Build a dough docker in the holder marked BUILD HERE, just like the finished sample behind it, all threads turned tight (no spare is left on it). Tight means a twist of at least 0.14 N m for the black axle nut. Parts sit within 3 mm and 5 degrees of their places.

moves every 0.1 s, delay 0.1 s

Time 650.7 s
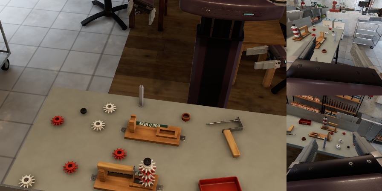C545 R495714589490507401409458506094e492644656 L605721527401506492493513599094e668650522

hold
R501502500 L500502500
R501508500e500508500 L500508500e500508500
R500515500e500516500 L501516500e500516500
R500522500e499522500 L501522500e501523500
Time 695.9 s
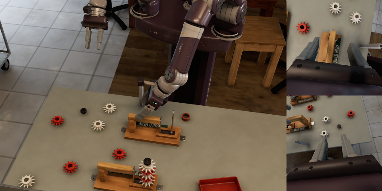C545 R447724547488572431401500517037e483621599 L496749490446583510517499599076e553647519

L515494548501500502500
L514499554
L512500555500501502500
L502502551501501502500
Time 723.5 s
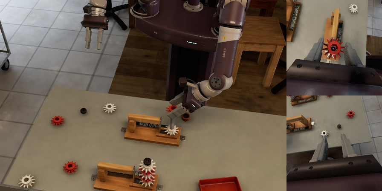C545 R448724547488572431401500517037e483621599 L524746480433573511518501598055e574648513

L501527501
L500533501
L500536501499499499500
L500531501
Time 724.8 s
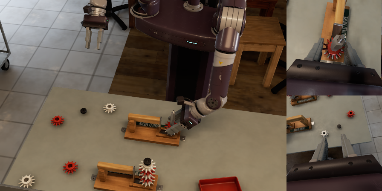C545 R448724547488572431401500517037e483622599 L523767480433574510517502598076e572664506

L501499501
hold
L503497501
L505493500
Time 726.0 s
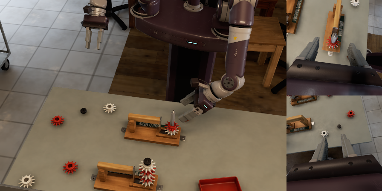C545 R448724547488572431401500517037e483621599 L533739479433574510517502599076e579642516

L479469512501507500500
L467482519500510500500
L458492523500512500500
L454497525500514500500
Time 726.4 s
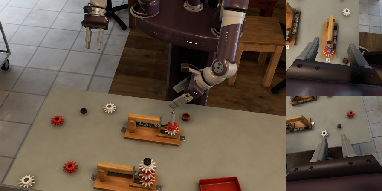C545 R448724547488572431401500517037e483621599 L521730486436574518529502596076e573637520

L452499526500514500500
L451499526500514500500
L452499526500514500500
L453499526500514500500
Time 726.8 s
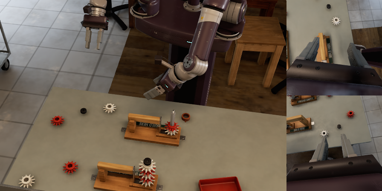C545 R447724547488572431401500517037e483621599 L500730497442575531548501587076e560639521

L454502525500513500500
L456507523500512500500
L461518521500511500500
L468529518500509501500
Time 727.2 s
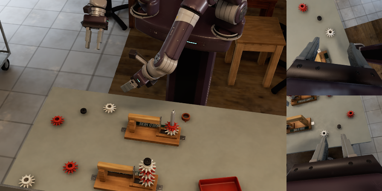C545 R447724547488572431401500517037e483621599 L482734507450576541564500577076e547646522

L473539515500508501500
L475545514500507501500
L477546513500506501500
L477546513499506500500
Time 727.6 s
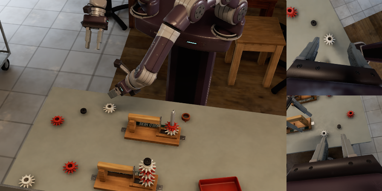C545 R447724547488572431401500517037e483621599 L470752513455576547572500569076e536663519

L477546513499506500500
L478545512499506501500
L484541510499505501500
L490534507
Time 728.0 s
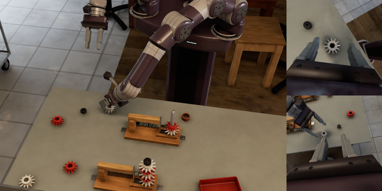C545 R447724547488572431401500517037e483621599 L461771518461576551579499562076e527683520

L495523503500501501500
L499513501500500501500
L500506500
hold
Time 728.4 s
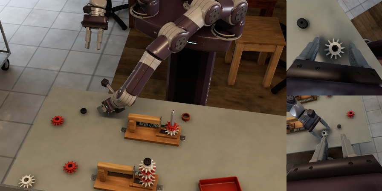C545 R447724547488572431401500517037e483621599 L460778518461576552579500561076e526691520

hold
hold
L503501501
L504503502
L503504502
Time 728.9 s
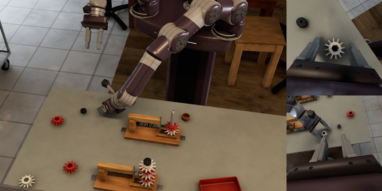C545 R447724547488572431401500517037e483621599 L460779519460576551579500561076e526691520

L502504502
L502502501501499501500
hold
L501499500500500500500
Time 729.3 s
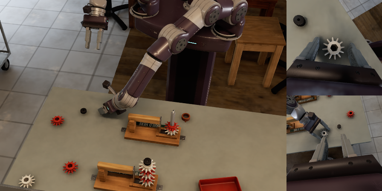C545 R447724547488572431401500517037e483621599 L460780519459575552578500562076e527692520

hold
L501499501
L501499501500500500460
L501499501500500500460
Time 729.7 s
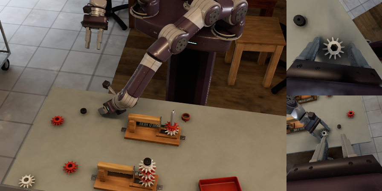C545 R447724547488572431401500517037e483621599 L460780519460576551579500562066e527692520

L502499501500500500460
L502499501500500501490
L501499500500500501490
L501497500500500500490
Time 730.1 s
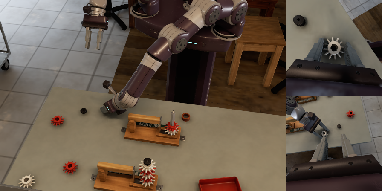C545 R447724547488572431401500517037e483621599 L460780519459575552579500562055e527692520

L501494500
L502485500500498500500
L504476498500495500500
L508468495500491500500
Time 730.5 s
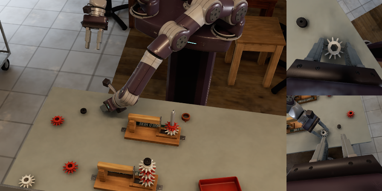C545 R447724547489572431401500517037e483621599 L461775519457576550576500565055e527685520

L511463493500487500500
L514461491500484500500
L515461491500482499500
L515462490500482499500
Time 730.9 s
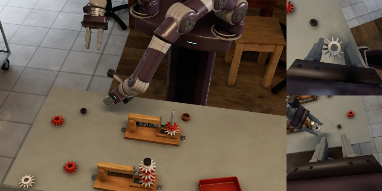C545 R447724547489572431401500516037e483621599 L466759515447575539559501580055e534666522

L515462490500482499500
L514461490500482500500
L514462490500483500500
L514463490501483499500
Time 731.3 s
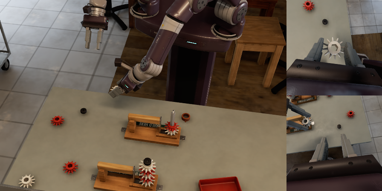C545 R447724547489572431401500516037e483621599 L471743510438575523536501593055e543649527

L514465490500484499500
L511473493500487500500
L507483496500492500500
L503492498500496500500
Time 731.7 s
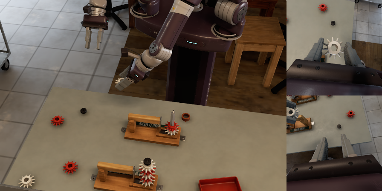C545 R447724547488572431401500517037e483621599 L475732507435575512518500598055e550639532

L502497499
hold
hold
hold
B500498506
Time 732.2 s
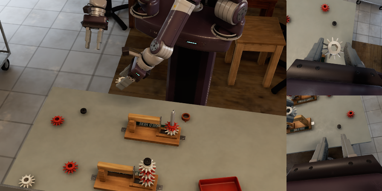C545 R447724547488572431401500517037e483621599 L476731507435575511517500599055e550639533

B501494516
L500499501 B502490528
B502486540
B503482550
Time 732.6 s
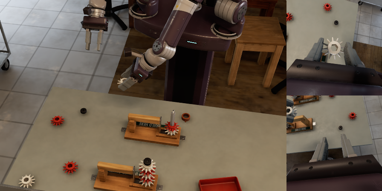C545 R448724542492572431401500511037e479621594 L479731503435575507511500599055e551639534

B503479559
B504477566
B505475573
B505473577
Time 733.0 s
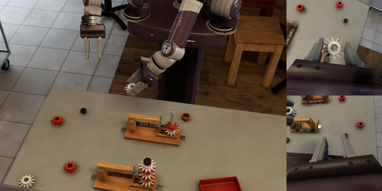C545 R451724527505572431400500493037e472621583 L488731494434575495493500600055e554639538

B505472579
B505472579
B505473577
B505474575
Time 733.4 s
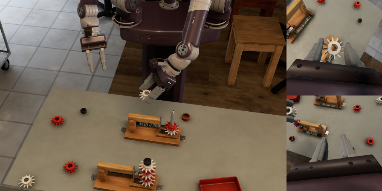C545 R458724508521572434405500470037e466621568 L502731485437575480470500595055e557639543

B505475571
B504477564
B503481555
B503484546
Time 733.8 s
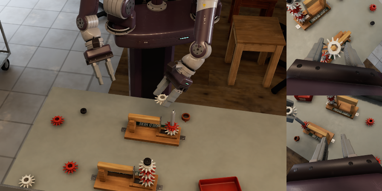C545 R469724493534572439413500451037e464621555 L516731480443575468451500587055e558639547

B502488535
B501492523
B501496512
hold
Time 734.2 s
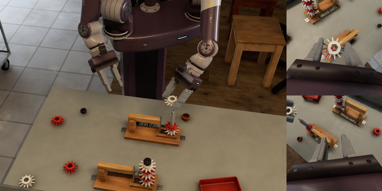C545 R475724487540572443418500443037e464621549 L523731478446575463443500582055e558639549

hold
L501502501 B500500500
L501507501
L502513501501499501500
